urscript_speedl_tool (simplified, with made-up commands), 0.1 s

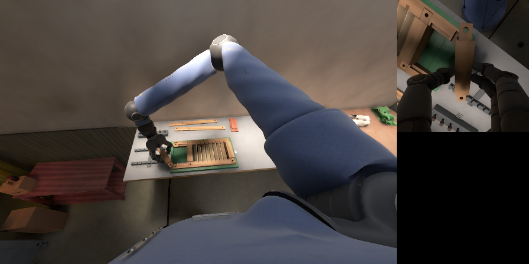R -217 739 419, 14 99 -4, -80 9 -60, 31, tips 0 -26 176, 15 27 177, -15 28 178. Base. Head -15 50. Camera 836, 0 77 63, 100 0 0

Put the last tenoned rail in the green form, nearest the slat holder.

speedl(in_tool([-0.018, -0.140, -0.012, -0.08, 0.26, 1.07]), a=5)
rq_move(227)
set_thumb([0.000, 0.000, 0.000])
set_index([0.000, 0.000, 0.000])
set_middle([0.000, 0.000, 0.000])
set_base([0.000, 0.000, 0.00])
set_head([0.00, 0.00])
